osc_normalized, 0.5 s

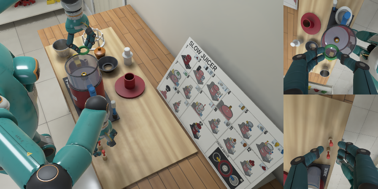R 305 -324 106, -4 -2 -100, -97 -25 5, 36, tips 0 -27 145, 12 26 147, -12 26 147. L 378 12 301, 2 1 -100, -97 -26 -2, 28, tips 0 22 144, 12 -23 146, -12 -23 146. Base. Camera 217 -823 1007, 28 56 -78, 89 -45 0

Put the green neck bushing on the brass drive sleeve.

[0.000, 0.000, 0.000, 0.000, 0.000, 0.000, 0.42, 0.000, 0.000, 0.000, 0.000, 0.000, 0.000, 0.000, 0.000, 0.000, -0.120, -0.101, -0.489, 0.000, 0.000, 0.000, 0.80, 0.000, 0.000, 0.000, 0.000, 0.000, 0.000, 0.000, 0.000, 0.000, 0.000, 0.000, 0.000]
